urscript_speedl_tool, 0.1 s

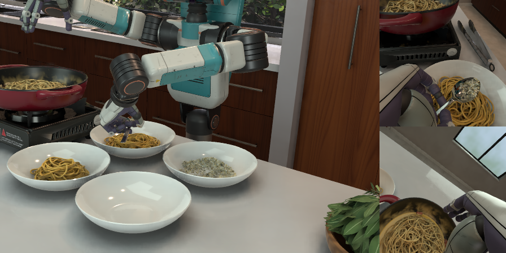R -364 183 1304, 0 100 0, -71 0 -71, 93, tips 15 -10 122, 21 103 119, 4 105 123, -13 105 119, -28 101 98. L -130 409 1172, 41 81 43, 88 -23 -41, 0, tips 18 -32 105, 20 -49 107, 6 -31 90, -9 -33 100, -18 -32 71. Camera 490, 2 32 95, 100 -5 0

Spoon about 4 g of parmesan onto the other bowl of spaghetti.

speedl(in_tool([-0.002, 0.006, 0.003, 0.00, 0.00, 0.00]), a=5) # right
rq_move(0) # right
set_thumb([0.000, 0.000, 0.000]) # right
set_index([0.000, 0.000, 0.000]) # right
set_middle([0.000, 0.000, 0.000]) # right
set_ring([0.000, 0.000, 0.000]) # right
set_little([0.000, 0.000, 0.000]) # right
speedl(in_tool([-0.001, -0.003, -0.005, 0.00, -0.14, 0.02]), a=5) # left
rq_move(255) # left
set_thumb([0.000, 0.000, 0.000]) # left
set_index([0.000, 0.000, 0.000]) # left
set_middle([0.000, 0.000, 0.000]) # left
set_ring([0.000, 0.000, 0.000]) # left
set_little([0.000, 0.000, 0.000]) # left
